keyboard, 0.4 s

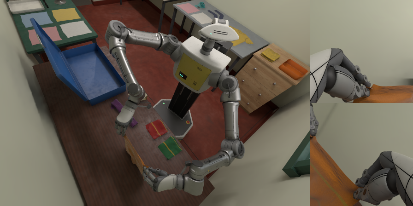R -74 742 265, -18 90 -39, -39 -43 -81, 0, tips 17 44 135, 26 55 136, 7 52 135, -11 46 60. L 61 742 82, -72 50 49, 70 50 51, 0, tips 17 -43 136, 26 -55 136, 7 -53 136, -11 -46 60. Base. Camera 1776, 12 84 53, 99 -14 0

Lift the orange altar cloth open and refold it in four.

R> d18 f22 w13 L> d18 f22 w13 thumb 0 0 1
